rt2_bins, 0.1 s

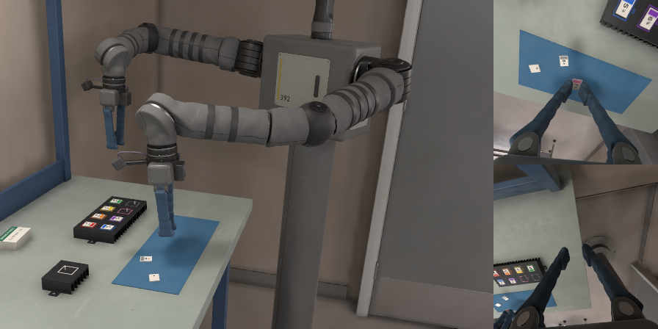R 488 -375 979, 0 0 -100, -87 -49 0, 28. L 658 48 914, -4 6 -100, -78 -63 -1, 15. Camera 1305 779 1404, -74 -59 -32, -64 77 6

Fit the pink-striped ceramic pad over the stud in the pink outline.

0 128 128 128 128 128 128 198 124 108 129 125 125 122 234
